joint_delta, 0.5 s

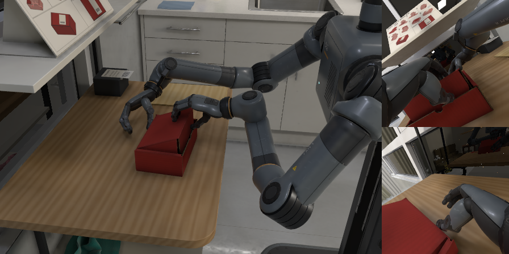R joints 35 24 -15 77 75 -63 13, 668 -77 834, -24 72 -65, 95 31 -1, 44, tips 17 17 123, 26 77 125, 6 77 124, -15 77 121. L joints 32 30 -71 116 -33 -76 85, 512 -56 885, 59 -14 -79, -79 7 -60, 44, tips 16 -16 124, 26 -77 125, 6 -77 124, -15 -77 121. Torso joints 586. Base. Camera 372 998 1487, 10 -85 -51, -99 -12 1

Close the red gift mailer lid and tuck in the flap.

R502515502511477510511499t500499500i500500500m500499500r500500500 L525445564526713388387498t500498500i500499500m500500500r500499500 B500500500
